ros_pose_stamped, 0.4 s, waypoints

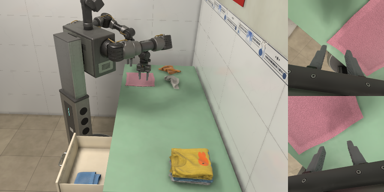R 462 -123 863, 0 -1 -100, 48 -88 0, 53. L 540 138 879, 0 0 -100, -22 -98 0, 45. Base. Camera -857 -1407 1838, 61 59 -53, 71 -71 3
right_pose: {position: {x: 0.4616, y: -0.1230, z: 0.8632}, orientation: {x: 0.969, y: 0.246, z: -0.002, w: 0.003}}
right_gripper: {position: 0.0527}
left_pose: {position: {x: 0.5402, y: 0.1380, z: 0.8788}, orientation: {x: -0.994, y: 0.112, z: 0.002, w: 0.001}}
left_gripper: {position: 0.0449}
base: {forward: 0.0000, left: 0.0000, turn_left: 0.000}

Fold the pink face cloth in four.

right_pose: {position: {x: 0.4657, y: -0.1018, z: 0.8459}, orientation: {x: 0.950, y: 0.312, z: -0.001, w: 0.001}}
left_pose: {position: {x: 0.5693, y: 0.1000, z: 0.8542}, orientation: {x: -0.993, y: -0.120, z: -0.002, w: 0.001}}
left_gripper: {position: 0.0479}
